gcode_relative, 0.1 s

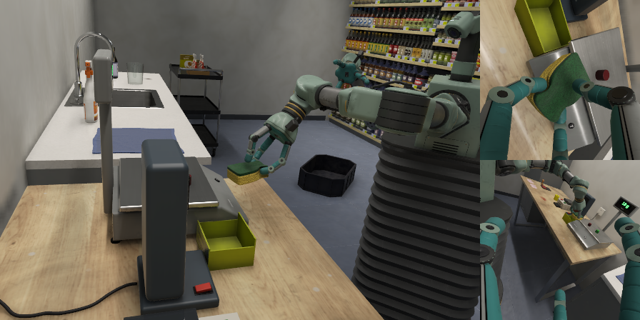R 408 -111 330, -19 96 -19, 98 18 -7, 142, tips 0 -82 147, 71 41 147, -71 41 147. L 444 569 174, 30 58 -76, 38 65 65, 39, tips 0 27 147, 25 -14 147, -24 -14 148. Camera 64 1412 513, 42 -84 -34, -88 -48 8

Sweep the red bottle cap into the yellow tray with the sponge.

T2 G91 G1 X11.4 Y2.5 Z2.8 A-0.5 B0.2 C-3.7 S24.4
T2 M100 (middle) 0.6 0.2 -0.9
